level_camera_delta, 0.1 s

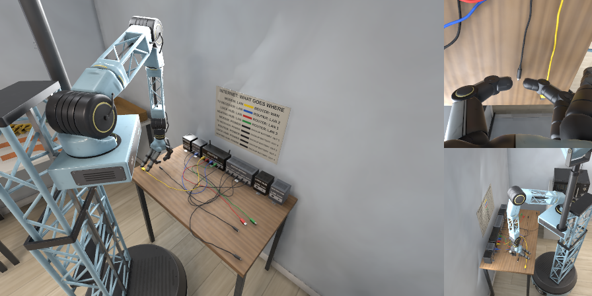R -354 816 1049, -4 100 -5, -64 -6 -76, 19, tips 0 -22 158, 30 124 157, 0 20 160, -30 123 159. Base. Camera 881, 3 55 83, 100 -5 0

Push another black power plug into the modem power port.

R492500495500495499500t500500500i500500500m500500500r500503498 B500500500
